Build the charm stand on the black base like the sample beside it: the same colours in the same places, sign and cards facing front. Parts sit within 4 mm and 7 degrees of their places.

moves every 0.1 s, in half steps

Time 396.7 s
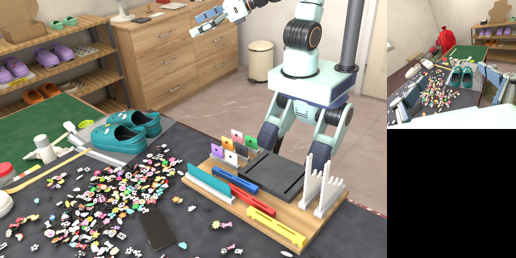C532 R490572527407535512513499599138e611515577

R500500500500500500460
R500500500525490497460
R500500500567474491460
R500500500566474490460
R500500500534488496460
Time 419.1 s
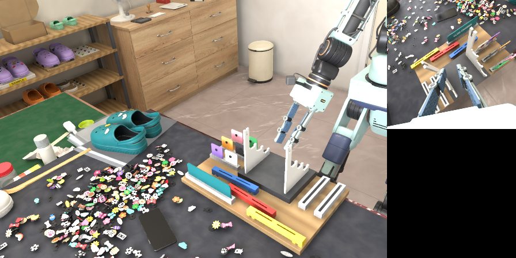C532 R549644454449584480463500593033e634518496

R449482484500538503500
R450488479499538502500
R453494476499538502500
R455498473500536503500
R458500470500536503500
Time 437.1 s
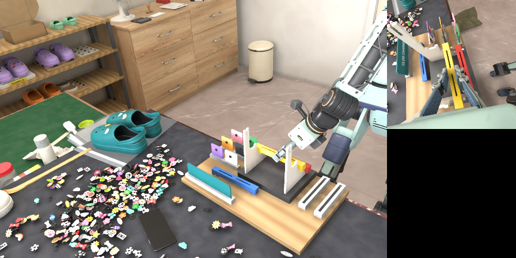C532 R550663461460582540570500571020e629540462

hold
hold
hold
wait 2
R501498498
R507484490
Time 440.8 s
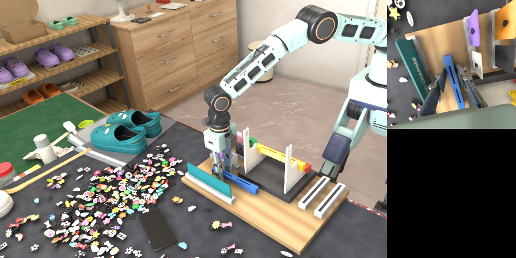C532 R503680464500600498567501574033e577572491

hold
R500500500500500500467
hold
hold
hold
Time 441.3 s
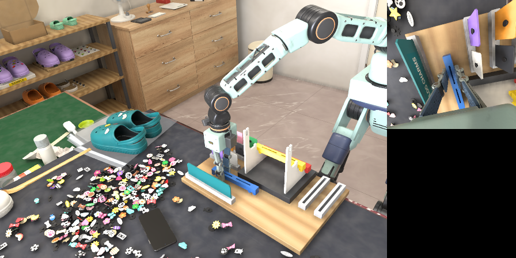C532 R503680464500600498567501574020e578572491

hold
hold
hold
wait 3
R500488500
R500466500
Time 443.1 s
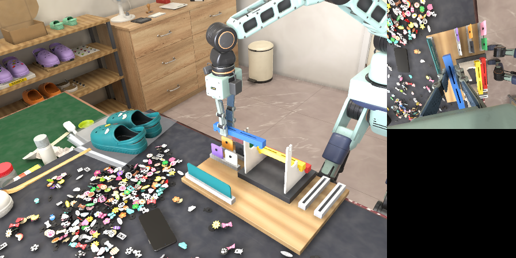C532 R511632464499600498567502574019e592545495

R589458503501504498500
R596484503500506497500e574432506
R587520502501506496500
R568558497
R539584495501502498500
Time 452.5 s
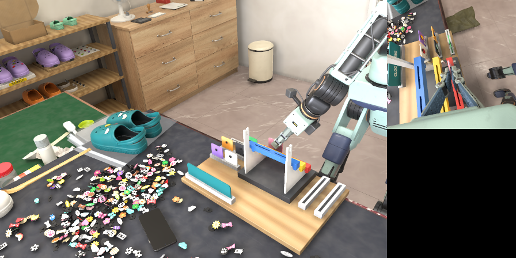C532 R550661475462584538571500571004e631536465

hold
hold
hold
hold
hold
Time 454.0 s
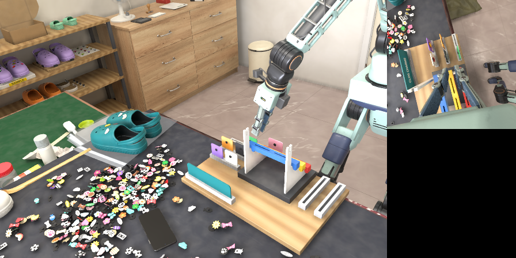C532 R533649481480596521571500571020e617529487

R409536520476500479500
R412544503479500484500
R417552487486500489500
R437558477492498494500
R463564482
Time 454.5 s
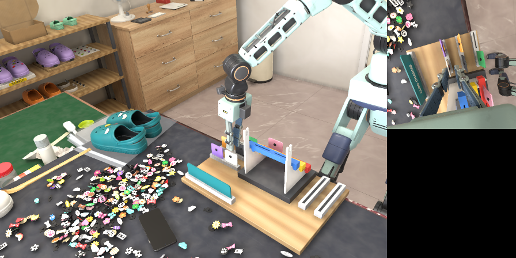C532 R513662479493599507570500571020e592546493

R483556492499500502500
R494546498
R497528500
R500512500
hold
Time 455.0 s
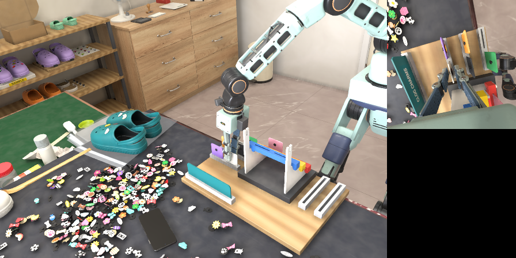C532 R511671479492599507570501571020e587553492

hold
R500500500500500500480
hold
hold
hold
hold
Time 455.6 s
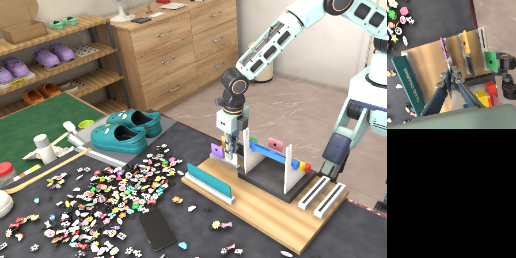C532 R511671479492599507570501571005e587553492

hold
hold
hold
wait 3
R500484500
R500460500
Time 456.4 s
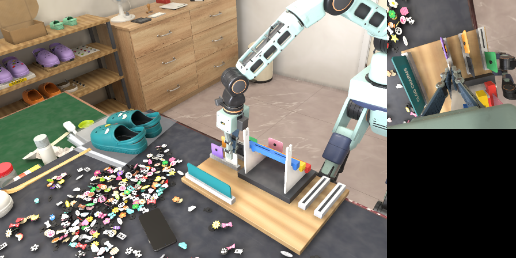C532 R511670479492599507570501571004e588552492

R508432503
R520414507
R541412512e554436509
R565418514
R583434501
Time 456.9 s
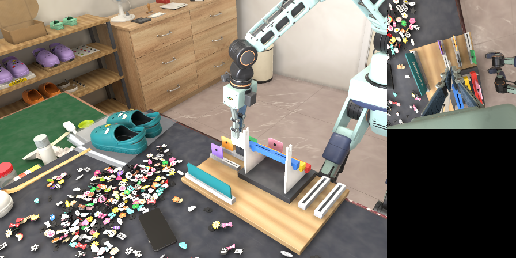C532 R520649481491599507570501571004e600536495

R590450481
R590466458
R589478440
R584496434
R584514434
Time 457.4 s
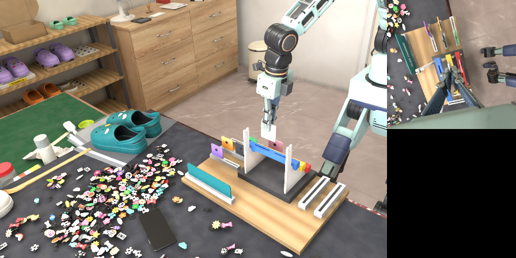C532 R542640472491599507570501571004e618524495

R582534452
R581554474
R557560491
R530554500
R510536503
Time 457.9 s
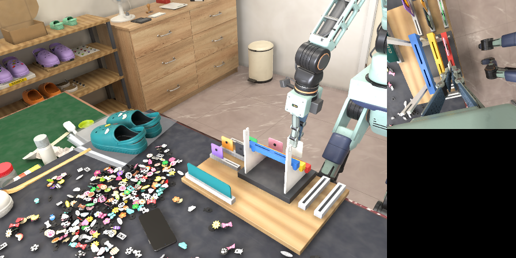C532 R561653463492599508570500571004e622524491

hold
hold
hold
R500500500
R500502500
R500506500
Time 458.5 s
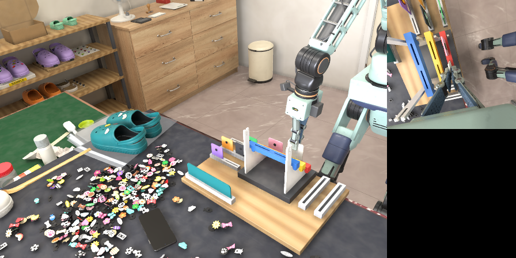C532 R562655463492599507570500571004e621525490

R500510500
R498512499
R500512500
R500510500
R500512500
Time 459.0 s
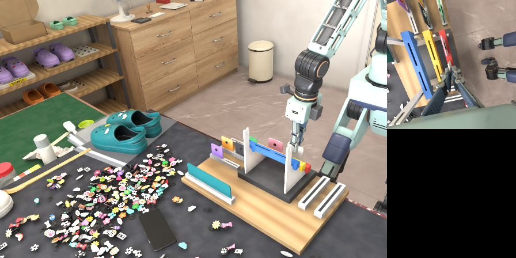C532 R561658463492599507570500571004e620526489

R500514500
R500512500
R500510500
hold
hold
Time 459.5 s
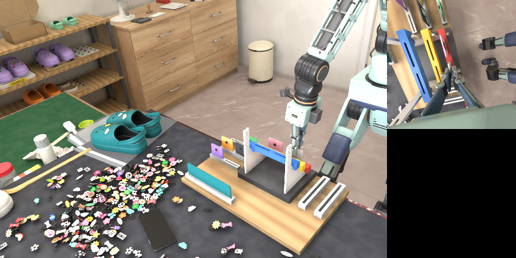C532 R561660463492599507570500571004e619527488

hold
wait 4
R500502500501500498514
hold
hold
hold
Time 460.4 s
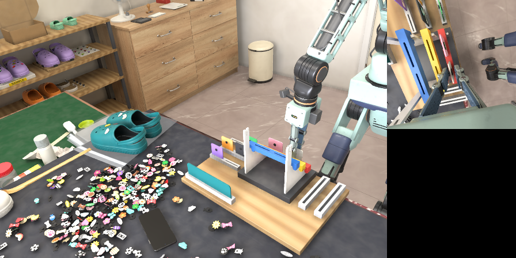C532 R561661463493599508570500571020e618527488

hold
hold
R500496500
R501480498
R500460497
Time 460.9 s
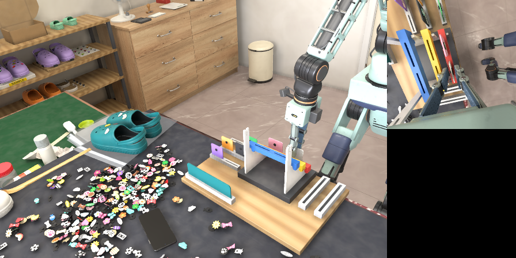C532 R561659463493599508570500571020e619526488

R482444504502500504500e523482513
R459442517504500505500e515488509
R430452532507500508500
R412470546511500509500
R404486552513500510500
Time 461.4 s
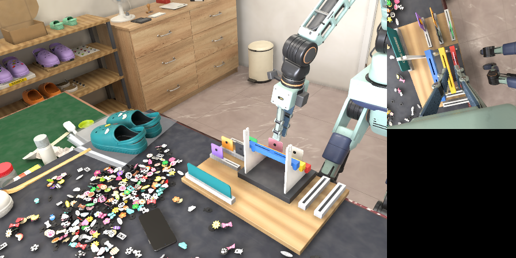C532 R548646469487598513570500571020e620525491

R401494553513500513500
R401502553512500514500
R401512550512500514500
R402526546513500515500
R406540536513500515500
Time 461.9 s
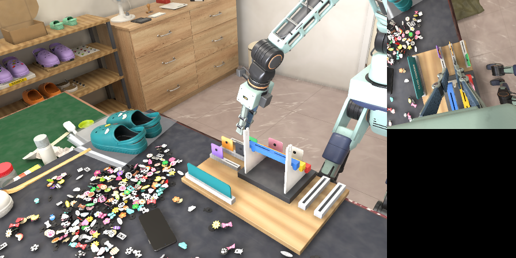C532 R523647482478595523571500571020e608534487

R414556527512500514500
R423572519509500512500
R441578510505498509500
R463574509505498506500
R478558509e477546480
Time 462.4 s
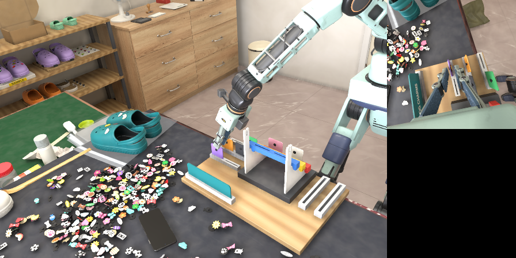C532 R502666488469590532571500571020e594552480

R487540507
R494520505499500502500
R498506503
hold
hold
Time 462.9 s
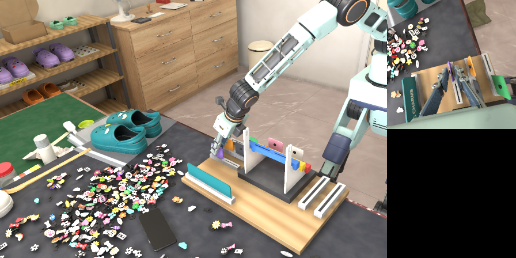C532 R500672490468589532571500571020e591556479

R501500498500500500480
hold
R500500500
hold
hold
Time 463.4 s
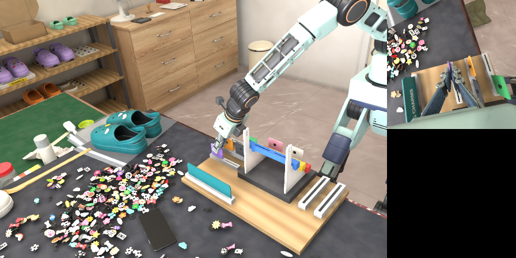C532 R500672490468589532571500571005e592556479

hold
hold
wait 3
R500496500
R500476500
R504454498
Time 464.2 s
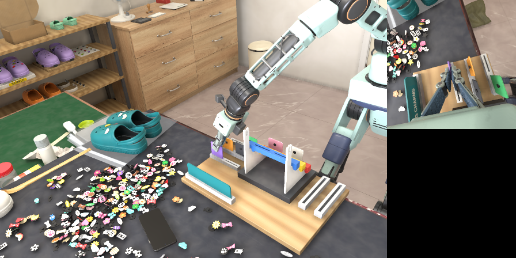C532 R500668490468589532571500571004e592555480

R524434496
R547424491
R565426484
R577432476
R582444469
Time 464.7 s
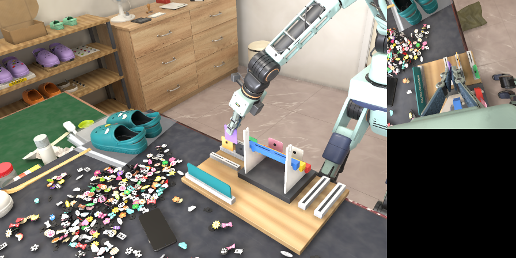C532 R516649485467589531570501571004e606539481

R586450460
R589462453
R587472446e567470488
R582490442
R570510443
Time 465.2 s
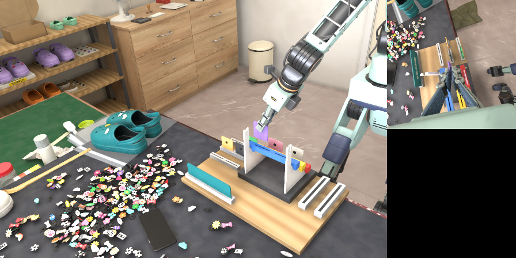C532 R539642472467589531570501571004e625528480

R542528462
R519536482
R504526495
hold
hold
hold
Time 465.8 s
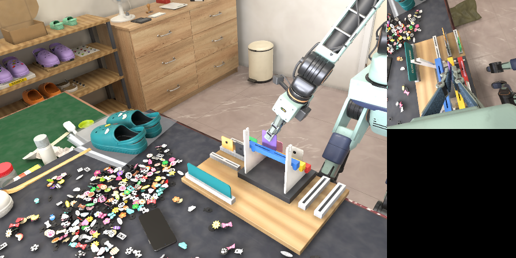C532 R543648468468589532571500571004e626530476

hold
R500504503
R500508503
R499512502
R499512502
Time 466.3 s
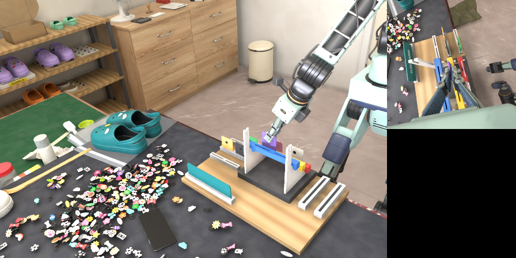C532 R543650468468589532571500571004e626531475

R500512500
R500510500
R500512500
R500512500
R500510500
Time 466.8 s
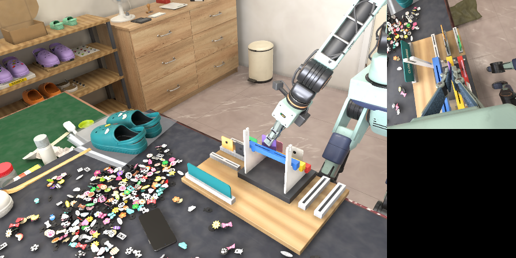C532 R543653468468589532571500571004e625532474

R500506500
hold
hold
R500502500500500500514
hold
hold
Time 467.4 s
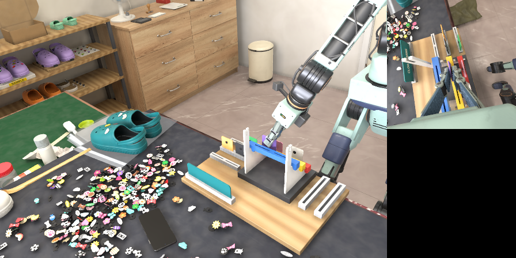C532 R543653468468589532571500571014e625532473

hold
hold
hold
hold
hold
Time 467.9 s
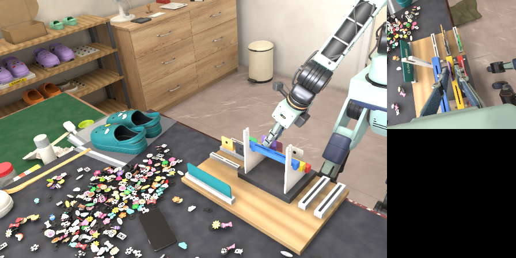C532 R543653468468589532571500571020e625532473

R502492497
R509476492
R507456490
R493442500
R474448523
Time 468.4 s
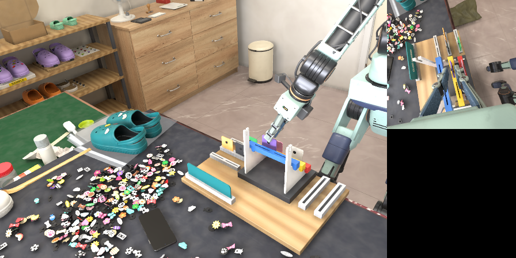C532 R544645467468589531571501571020e627529477

R458474558
R447504583
R449528589
R452544585502500504500e464520498
R451554573510500510500
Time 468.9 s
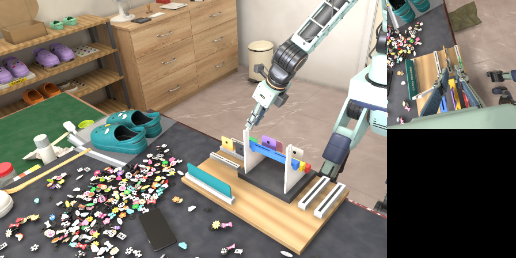C532 R531646487467589532571501571020e619529482

R443564557515500514500
R434572530511500511500
R435574518507500508500
R446570514
R462560516
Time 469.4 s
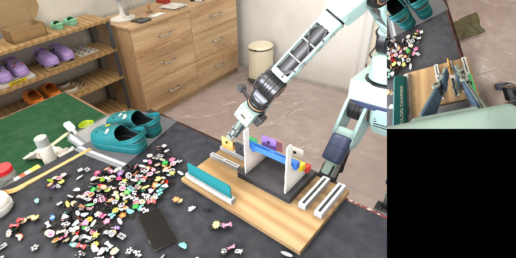C532 R514665497461583539571500570020e605547473

R475544516500498503500
R487528510
R495512504
hold
hold
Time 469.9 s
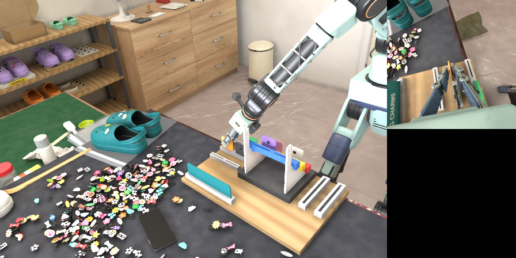C532 R511672499460583539570500571020e600552472

R500500500
R500500500500500500480
hold
hold
hold
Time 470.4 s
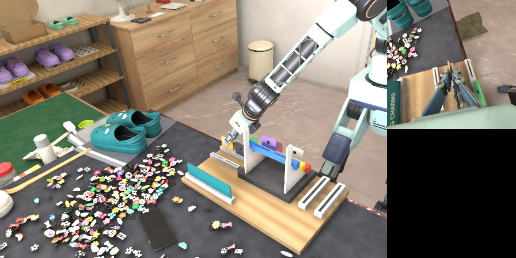C532 R511672499460583539570500571005e600552472

hold
hold
hold
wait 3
R500490500
R500470500
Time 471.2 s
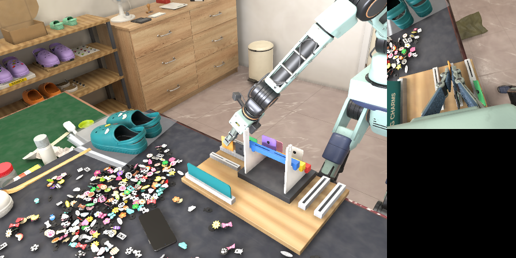C532 R511671499460583539570500571004e601552472

R510448500
R531430499
R553424493
R567430481
R576438470
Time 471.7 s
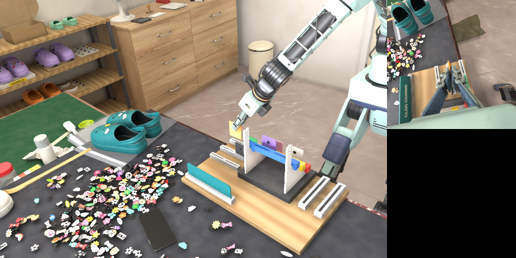C532 R521654497459583538570501571004e614537476

R577446459
R577454449e574464499
R576462440
R573470435
R570476425
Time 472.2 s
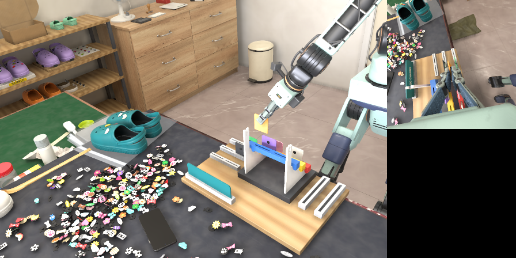C532 R542642483460583539570501571004e633527477

R562484419
R556492412
R546506411
R529522414
R515534428e503534450
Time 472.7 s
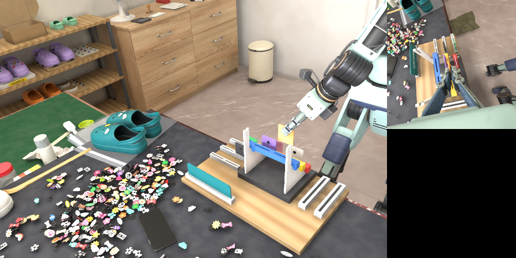C532 R556641460460583539570500571004e640529471

R506540459e499532459
R501534486
R498518499
hold
hold
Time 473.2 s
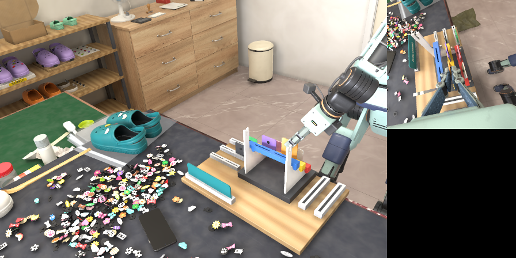C532 R557648455460583539570500571004e640534465

hold
R499504502
R500508503
R500512503
R500512500
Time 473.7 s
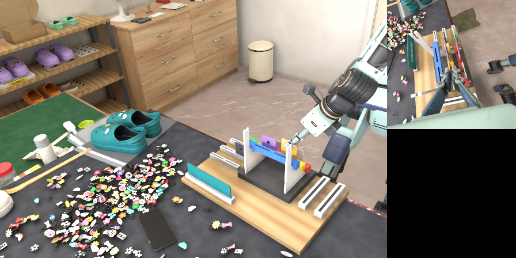C532 R557650455460583539570500571004e640534464

R500510500
R500510500
R500512500
R500512500
R500510500
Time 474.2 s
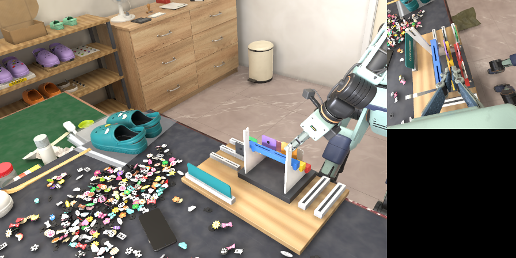C532 R556652455460583539570500571004e639536463

R500506500
hold
hold
R500502500500500500514
hold
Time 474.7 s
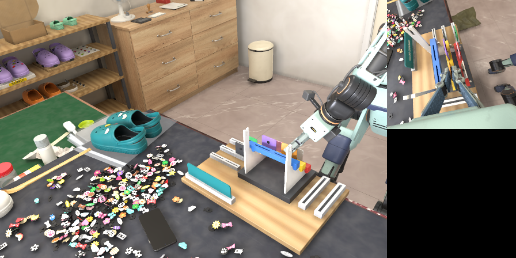C532 R557654455460583539570500571011e639536462

hold
hold
hold
hold
R502494497
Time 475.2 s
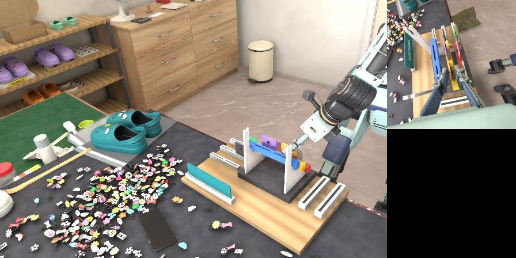C532 R557654455460583539570500571020e639536462

R507480490
R509464489
R499448494498500499500
R480446513497500498500
R455458541496500495500
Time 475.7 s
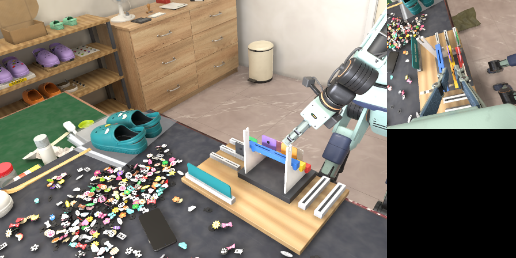C532 R555642456461584538570501571020e640531468

R438474561495500494500
R432490572493500492500
R435506574492500494500
R438524574492500494500
R441538570493500492500e442514516
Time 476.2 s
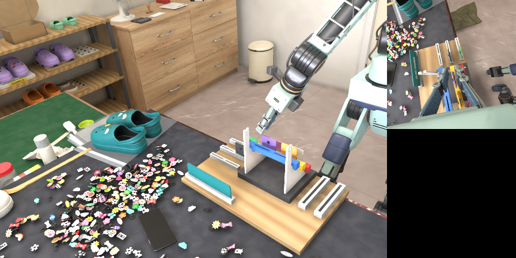C532 R537643475467589532570500571020e627529478

R444552563493500492500e437524510
R449566549492500494500
R456578537492500494500
R464582528494500495500
R474574518
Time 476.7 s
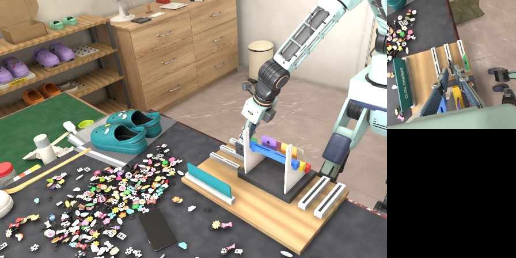C532 R524663486473593527571500571020e608538480

R481560511497500500500
R487546510
R491530508
R498512503
hold
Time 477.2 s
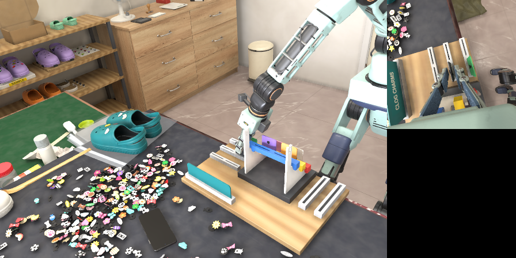C532 R522672488473593526571500571020e601545479

hold
R500500500
R500500500500500500480
hold
hold
